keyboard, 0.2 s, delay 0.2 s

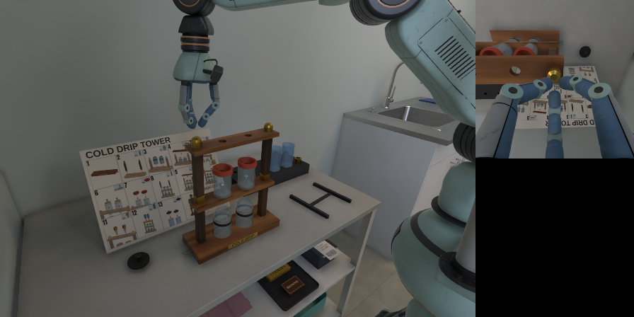R -92 177 581, -3 100 -3, -100 -3 -9, 11, tips 0 -12 147, 13 8 146, -12 7 147. Base. Camera 568, 1 42 91, 100 -3 0

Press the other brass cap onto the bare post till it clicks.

> f8 x11 thumb 0 3 0 index -2 -2 0 middle 3 -2 0
